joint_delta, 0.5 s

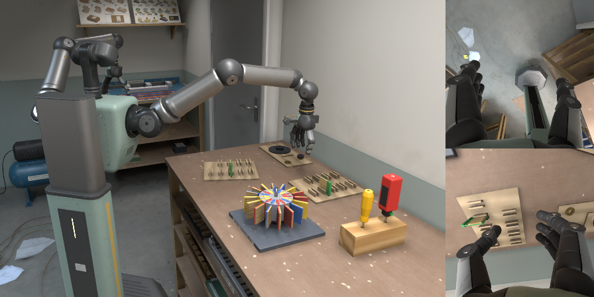R joints -11 128 -40 60 -60 60 33, 283 -802 159, 3 2 -100, 84 54 4, 61, tips 0 -42 145, 23 36 147, 0 37 147, -23 36 147. L joints 141 12 -143 65 -84 59 -148, 605 235 277, 1 0 -100, 0 -100 0, 126, tips 0 76 145, 23 -74 147, 0 -74 147, -23 -74 147. Torso joints 632. Base. Camera -1155 -841 678, 91 24 -35, 25 -97 -1

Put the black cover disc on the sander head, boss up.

R200521671361643577534496t500504499 L501501501502499500501500 B500500500
